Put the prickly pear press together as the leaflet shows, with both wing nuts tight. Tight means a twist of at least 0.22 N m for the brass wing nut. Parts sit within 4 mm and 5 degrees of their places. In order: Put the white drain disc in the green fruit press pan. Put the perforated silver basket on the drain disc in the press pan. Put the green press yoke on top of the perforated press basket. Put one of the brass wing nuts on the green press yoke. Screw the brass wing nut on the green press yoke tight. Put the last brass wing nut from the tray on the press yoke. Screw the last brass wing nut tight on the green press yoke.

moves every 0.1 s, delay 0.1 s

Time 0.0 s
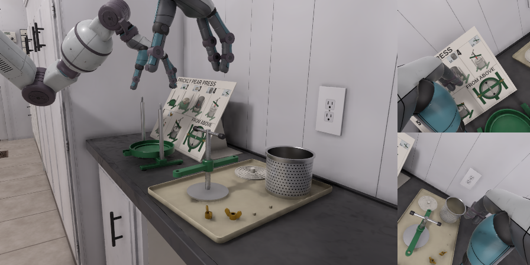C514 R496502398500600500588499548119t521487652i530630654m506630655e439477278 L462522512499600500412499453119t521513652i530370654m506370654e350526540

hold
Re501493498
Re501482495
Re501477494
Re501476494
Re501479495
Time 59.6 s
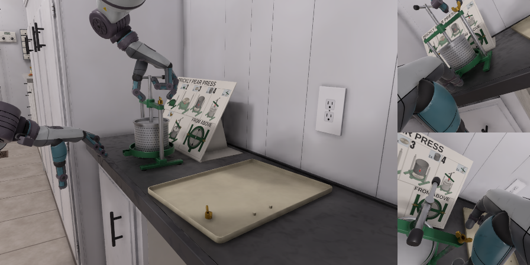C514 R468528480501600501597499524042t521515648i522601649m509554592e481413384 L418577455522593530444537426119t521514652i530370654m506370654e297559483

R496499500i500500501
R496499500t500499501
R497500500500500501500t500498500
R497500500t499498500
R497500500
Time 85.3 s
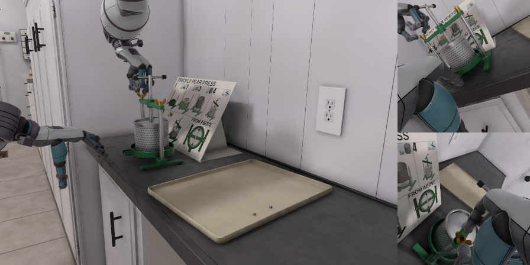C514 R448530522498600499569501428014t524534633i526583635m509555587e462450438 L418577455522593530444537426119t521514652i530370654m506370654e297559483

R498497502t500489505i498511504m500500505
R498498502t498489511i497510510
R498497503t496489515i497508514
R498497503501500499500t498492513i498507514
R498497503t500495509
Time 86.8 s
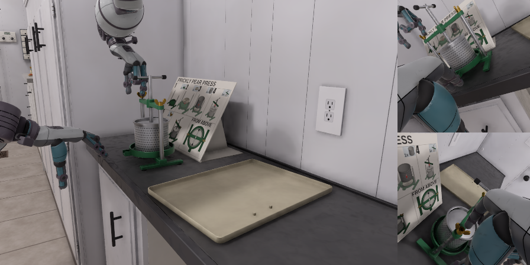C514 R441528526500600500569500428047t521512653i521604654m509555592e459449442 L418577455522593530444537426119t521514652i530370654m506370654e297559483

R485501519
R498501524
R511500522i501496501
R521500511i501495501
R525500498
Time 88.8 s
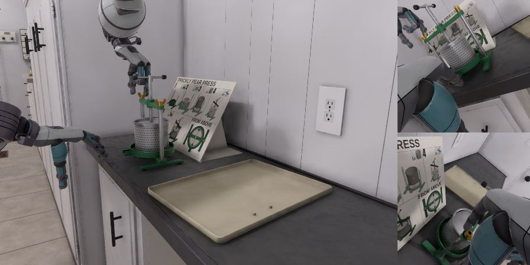C514 R446528528500600500569500428045t522512653i523599654m509555593e457449444 L418577455522593530444537426119t521514652i530370654m506370654e297559483

R475501496i499505500
R477501511i498502500
R485501521
R500500524i499496500
R513500520i500494500
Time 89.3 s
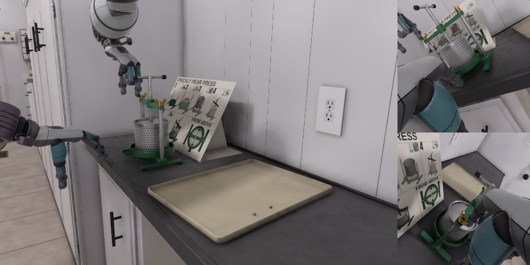C514 R437528531500600500569500428050t521512653i520610655m509555593e454450447 L417577455522593530444537426119t521514652i530370654m506370654e297559483

R522500509i502493500
R525501495e510501489
R519501482
R507501475
R492500477i500505500
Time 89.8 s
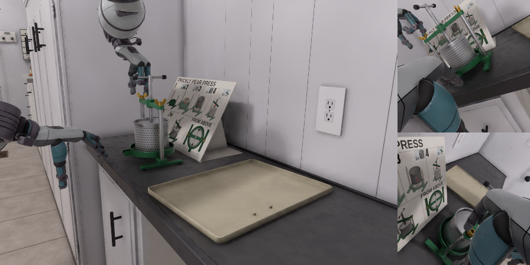C514 R445529532499600499569500428044t521512653i522599654m509555593e455450446 L417577455522593530444537426119t521514652i530370654m506370654e297559483

R480500485i500506500
R475500499i499505500
R477500512
R488501522
R501501525
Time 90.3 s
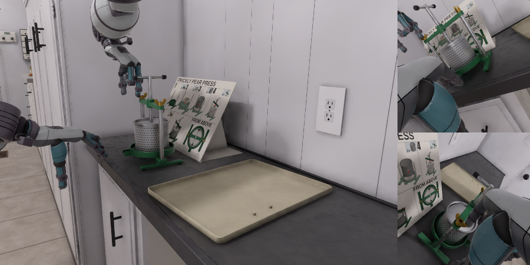C514 R437529528500600500569500428050t522512653i521609654m509555593e456450445 L418577455522593530444537426119t521514652i530370654m506370654e297559483

R514500518i500495500
R523500508i501495500
R524500494i502496500
R519501482
R506501476i501502500
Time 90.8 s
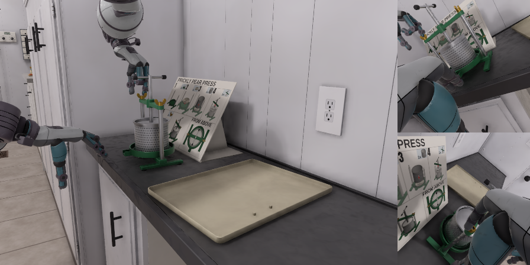C514 R445529533499600499569500428045t522512653i521599654m509555593e453450448 L417577455522593530444537426119t521514652i530370654m506370654e297559483

R492501476i500506500
R480500486i499506500
R474500498i498505500
R480500508
R489501511
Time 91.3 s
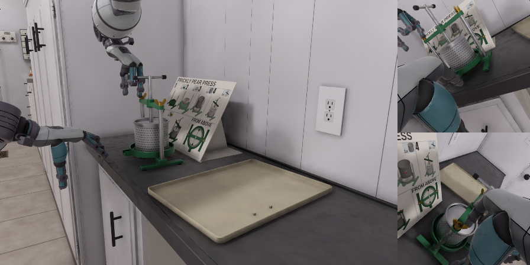C514 R438529526500600500570500428049t522512653i522608654m509555593e458450443 L418577455522593530444537426119t521514652i530370654m506370654e297559483

R497501502i499497501
R502500492i500495501
R503499491i500494501
Ri501498500
hold
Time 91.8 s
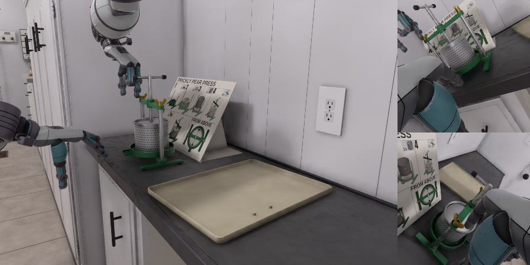C514 R438529525500600500569500428047t521512653i521604655m509555593e457450444 L418577455522593530444537426119t521514652i530370654m506370654e297559483

hold
hold
hold
R506500499500506500500t500502497i500498496
R512500498500512500500t501506490i501494490
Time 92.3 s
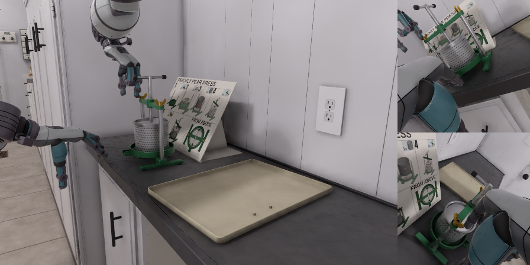C514 R438529525500600500569500427047t522512653i522604655m509555593e457450444 L418577455522593530444537426119t521514652i530370654m506370654e297559483

R514501497500514500500t502510483i502492485
R513500496500513500500t502509483i503492484
R512500495500513500500t501507489i502492490e502499497
R511500493500514500500t500508496i501491496e503496497
R510500492500514500500t500509499i501490500e504497496
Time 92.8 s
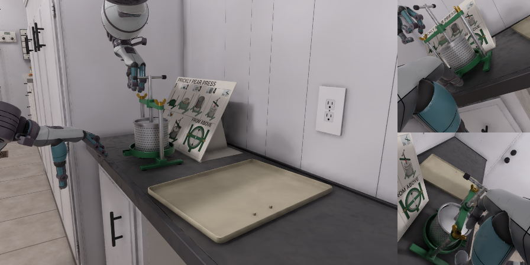C514 R445529523499600500548500412027t524525634i525590635m509555593e458452442 L418577455522593530444537426119t521514652i530370654m506370654e297559483

R509501492500513500500t500508500i501489500e504499496
R508501496500513500500i501495500e501500499
R505503500500514500500t501505500i501495500e497504502
R501504502500514500500t500504500i500499500e496506504
R500504501500513500500t500497499i500496499e497505503
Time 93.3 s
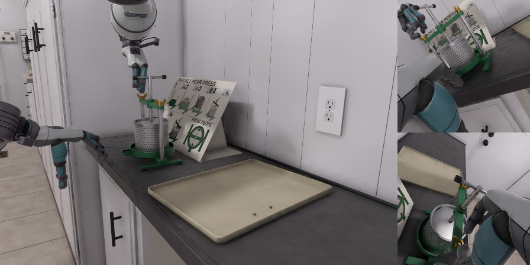C514 R449530521500600501523501403010t524536634i526579636m509555593e459452441 L418577455522593530444537426119t521514652i530370654m506370654e297559483

R500505500500513500500t500497500i500499500e498507502
R500504500500514500500t500501500i500499500e498507502
R500505500500514501500
R500504501500513501500t500505500
R500503501500513500500t500502499i500498499
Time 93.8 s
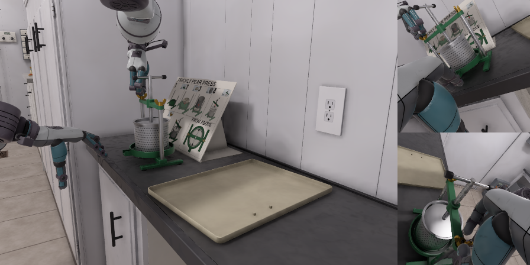C514 R448532521499600501497500400009t524537634i526577635m509555593e458456442 L418577455522593530444537426119t521514652i530370654m506370654e297559483

R500504501500514500500t500505498i501494498m500500497
R500504500500514500500t500501500i500501500m500500501
R500503500500512500500i500502501m500500501
R500502500500507500500
R500501500500503500500
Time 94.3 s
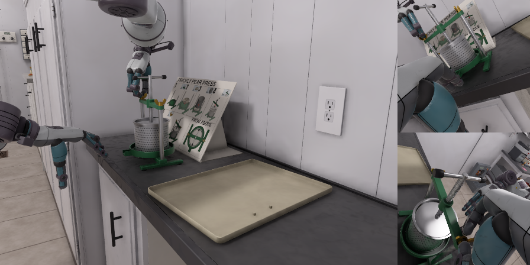C514 R448534522500600500473500404005t524540633i527576635m509555593e458459442 L418577455522593530444537426119t521514652i530370654m506370654e297559483

hold
hold
R500501500500507500500t500502500i500498500
R501502501500515500500t500505500i500495500
R501502501500518501500t500505500
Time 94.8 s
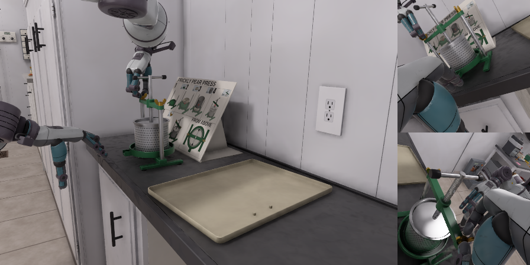C514 R448534522500600500464500407004t524540633i527576635m509555593e458460442 L417577455522593530444537426119t521514652i530370654m506370654e297559483

R501501501500518501500t500499500i501495500
R500501500500518500500t500501499i500498499
R500501500500519500500t501505497i501495497m500500497
R501500501500518500500t502510496i501492495m500499496
R501500501500518501500
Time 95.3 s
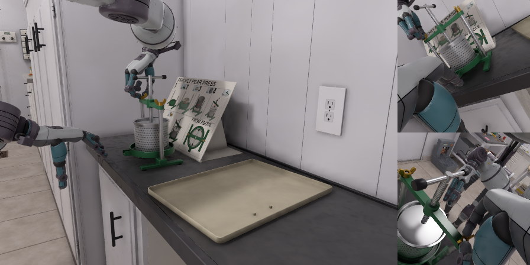C514 R448535522500600500434500425001t523542633i527572635m509555591e459464438 L417577455522593530444537426119t521514652i530370654m506370654e297559483

R501500501501518501500t503510496i502491496m500500496
R500500501501518500500m500500496
R500500501500519500500m500500496
R501501501500519501500i501491495m500500496
R501501500501518501500
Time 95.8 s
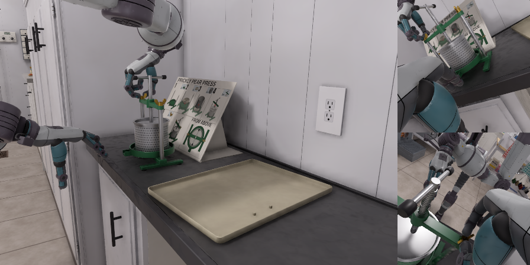C514 R449534523500600500412500452000t523543633i528572636m509554585e463467432 L418577455522593530444537426119t521514652i530370654m506370654e297559483

R501501500501518500500m500500496
R500501501500518500500
R501500501500519500500m500501497
R501500501501519501500
R501501501501519501500
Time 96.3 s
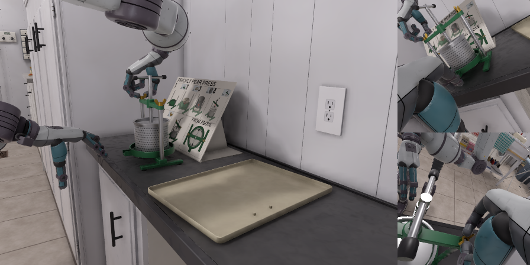C514 R449534522500600500401500484001t521542633i527573636m509555580e468469424 L418577455522593530444537426119t521514652i530370654m506370654e297559483

R501501501500518500500
R501500502500517500500
R501500502501514500500t508510496m500501499
R501500502501510500500t508508497i501493496
R501501502500507501500t507505498i500495498m500500501
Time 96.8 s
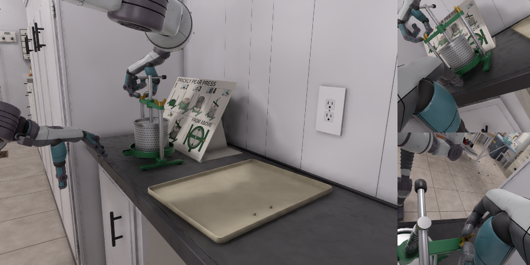C514 R449534522500600501401500513002t519542633i527573636m509556579e472471414 L417577455522593530444537426119t521514652i530370654m506370654e297559483

R501501502500507501500t507504499i500496499m500499504
R501500502501507500500m500499505
R501500502501507500500m500499505
R502501502500507500500
R502501502500507500500
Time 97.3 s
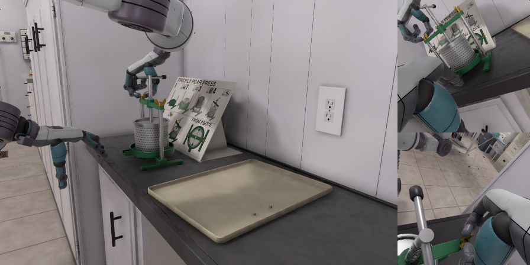C514 R449534522499600501403499524002t518541633i527572636m509555584e474471410 L417577455522593530444537426119t521514652i530370654m506370654e297559483

R502501502500507500500
R502501502500507500500
R502501502501507500500t506505499i500496498m500500501
R502501502501507500500
hold
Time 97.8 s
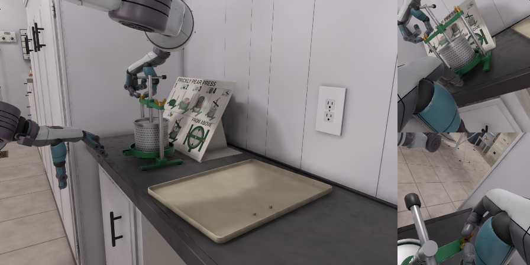C514 R449534522499600501406499535002t517541633i527572636m509554586e475472407 L417577455522593530444537426119t521514652i530370654m506370654e297559483

hold
R501501501500500500500
hold
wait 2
R500500500500500500500
hold
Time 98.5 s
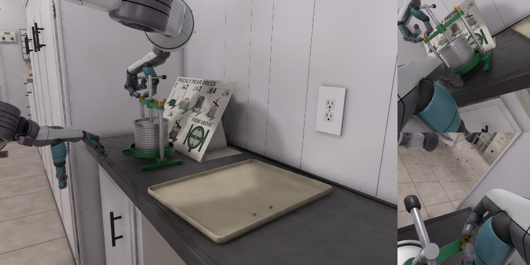C514 R449534522499600500407499536002t517541633i527572636m509554586e475472406 L417577455522593530444537426119t521514652i530370654m506370654e297559483

hold
hold
hold
R501501502500499500500i500497498m500500501
R502501502500497500500t507501500i500501499m500500504
R502501502501492499500t506498500i499506499m500500506
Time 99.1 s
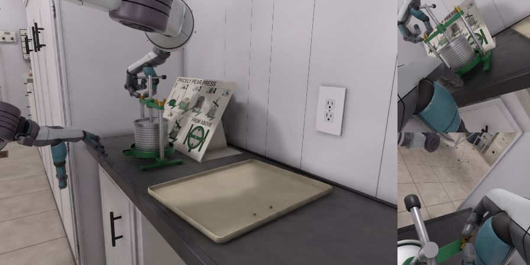C514 R449534522499600500406499534002t517541633i527572636m509554586e475472407 L418577455522593530444537426119t521514652i530370654m506370654e297559483

R501501502501487499500t505497500i499506499m500500506
R500500502500484500500t506496500i499506500
R500498501500484500500t505497500i499505501
R500495500500487500500t504498500i500502500
R499491500500491500500t501500500i500500501
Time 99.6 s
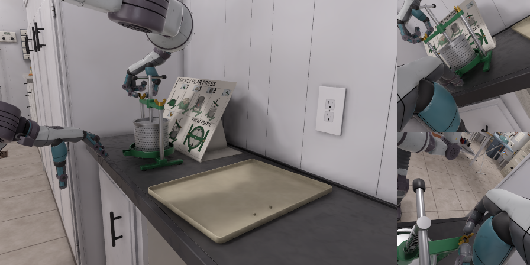C514 R449534523499600501401499511009t524537633i526579635m509554593e472471414 L418577455522593530444537426119t521514652i530370654m506370654e297559483

R499485500499495499500t499501500i500499500
R499480501t499498500i500501500
R497472504t499494500i499505499
R493465506t500491502i499509500
R485459507t500489502i499510500
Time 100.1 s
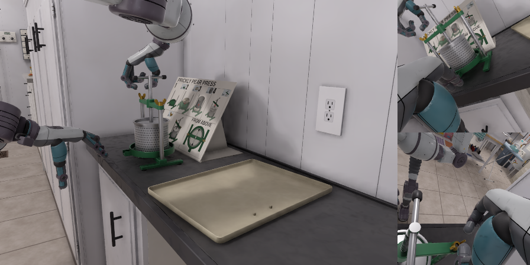C514 R449525523500600501400500503012t525535633i526581635m509554593e472466417 L418577455522593530444537426119t521514652i530370654m506370654e297559483

R478458506t499489504i498511504
R472460506t496491507i498507507
R471465505i498505507
R477475504500500501500i499504505
R486483502t499499503i499503503
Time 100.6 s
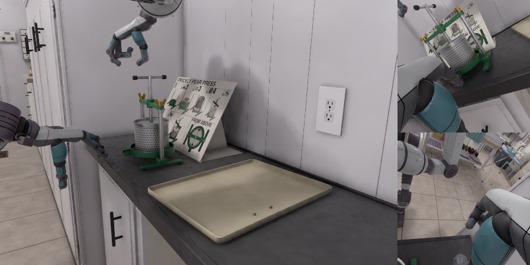C514 R436503527500600500400500503035t521520640i523596642m509554593e472455421 L417577455522593530444537426119t521514652i530370654m506370654e297559483

R493492501t500499502
Rt501499502
Rt502499500
hold
hold
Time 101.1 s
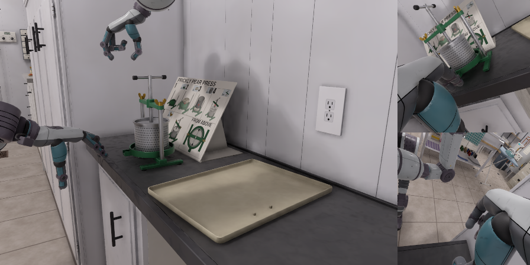C514 R432499527500600501400500503038t522518644i522599645m509554593e472453422 L418577455522593530444537426119t521514652i530370654m506370654e297559483

hold
hold
hold
hold
hold
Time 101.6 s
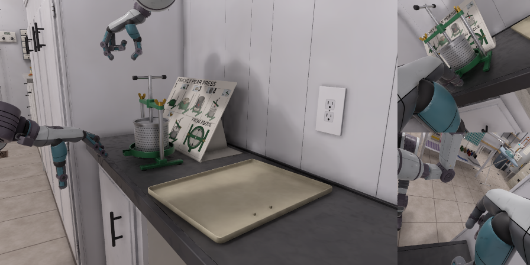C514 R432499527499600501400499503038t523518643i522599645m509554593e472453422 L418577455522593530444537426119t521514652i530370654m506370654e297559483

hold
hold
hold
hold
hold
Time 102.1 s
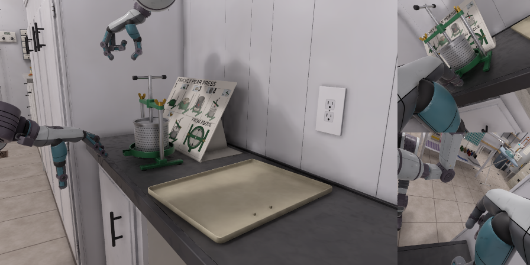C514 R432499527499600501400499503038t523518643i522599645m509554593e472453422 L418577455522593530444537426119t521514652i530370654m506370654e297559483

done
